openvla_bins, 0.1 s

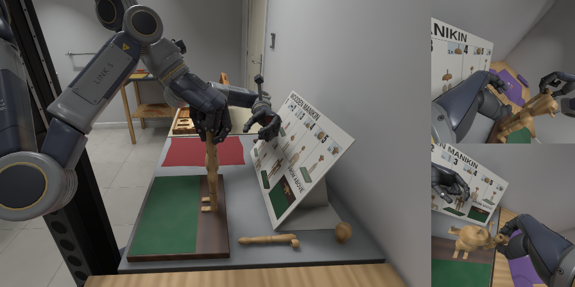R -12 -16 502, 4 87 49, 97 9 -24, 10, tips 15 34 124, 24 59 126, 6 60 125, -10 43 56, -22 42 51. L 111 -34 662, -65 51 -56, -74 -26 62, 35, tips 15 -22 124, 24 -72 126, 6 -72 125, -10 -40 66, -21 -40 59. Base. Camera 491, -3 -89 -46

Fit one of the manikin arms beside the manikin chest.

128 128 128 128 128 128 0 128 128 128 128 128 128 128 128 128 128 128 128 128 128 128 128 128 128 128 128 128 94 128 128 128 128 128 128 128 128 128 128 128 128 128 128 128 128 128 128
